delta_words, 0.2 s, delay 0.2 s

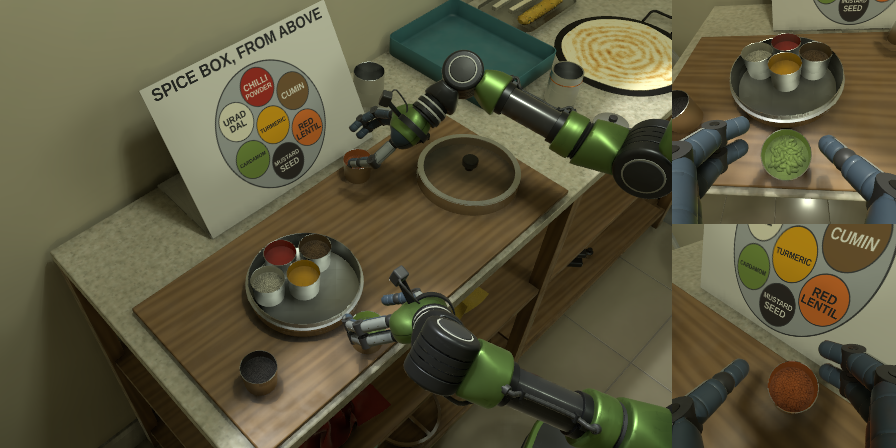R 35 885 962, -79 59 18, 13 -13 98, 62, tips 0 -40 146, 12 39 146, -12 39 147. L 49 888 585, -57 64 51, 74 12 67, 62, tips 0 40 145, 12 -39 146, -12 -40 147. Camera 990, -1 76 65, 100 1 0

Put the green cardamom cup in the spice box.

R right 4 down 2 away 13 ccw 2 tipright 1 open 1t500500500i500500501m500500500 L right 0 open 1t500500500i500500500m500499500
